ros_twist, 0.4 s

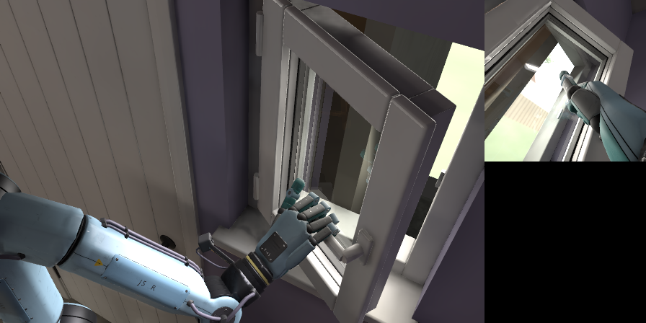R 538 -426 1509, 86 -40 -31, 27 -16 95, 0, tips 60 98 79, 22 55 82, 5 53 76, -13 54 86, -31 61 86. Camera 19 -575 2205, 59 35 -73, 51 -86 -1

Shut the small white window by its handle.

twist: {linear: {x: 0.028, y: -0.015, z: 0.002}, angular: {x: 0.00, y: 0.01, z: 0.13}}
gripper: {position: 0.000}
thumb: {thumb_x: -0.011, thumb_y: 0.005, thumb_z: -0.002}
index: {index_x: 0.000, index_y: -0.004, index_z: -0.007}
middle: {middle_x: 0.000, middle_y: 0.000, middle_z: -0.005}
ring: {ring_x: 0.002, ring_y: -0.007, ring_z: -0.012}
little: {little_x: 0.000, little_y: -0.003, little_z: -0.002}
